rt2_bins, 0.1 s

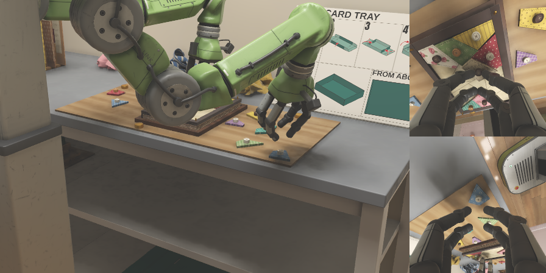R 400 -304 67, 17 30 -94, -86 50 0, 21, tips 18 -18 146, 18 18 147, -18 18 146, -18 -18 146. L 528 -13 67, -14 5 -99, -35 -94 0, 11, tips 18 14 146, 18 -12 147, -18 -7 146, -18 7 146. Base. Camera -603 -762 476, 78 51 -37, 55 -84 0

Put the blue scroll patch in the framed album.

0 128 128 128 128 128 128 213 128 128 128 128 128 128 128 128 128 128 128 128 128 128 128 128 128 128 255 128 128 128 128 128 128 128 128 128 128 128 128 128 128 128
